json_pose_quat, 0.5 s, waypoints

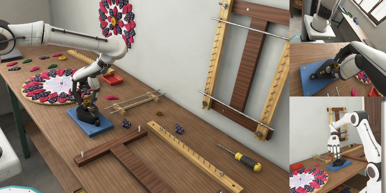R 508 -94 903, 0 0 -100, -65 76 0, 35, tips 22 38 177, 34 94 178, 9 94 178, -14 57 92, -31 56 82. Base. Camera 39 -1012 1524, 58 64 -50, 76 -64 5
{"arm": {"position": [0.508, -0.094, 0.903], "rotation": [0.000, 0.347, -0.938, 0.001], "gripper": 0.035, "thumb": [0.022, 0.038, 0.177], "index": [0.034, 0.094, 0.178], "middle": [0.009, 0.094, 0.178], "ring": [-0.014, 0.057, 0.092], "little": [-0.031, 0.056, 0.082]}, "base": [0.000, 0.000, 0.000]}

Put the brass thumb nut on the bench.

{"arm": {"position": [0.508, -0.093, 0.903], "rotation": [-0.004, 0.347, -0.938, -0.001], "gripper": 0.025, "thumb": [0.022, 0.043, 0.177], "index": [0.034, 0.088, 0.178], "middle": [0.009, 0.089, 0.178], "ring": [-0.014, 0.057, 0.093], "little": [-0.029, 0.056, 0.085]}}
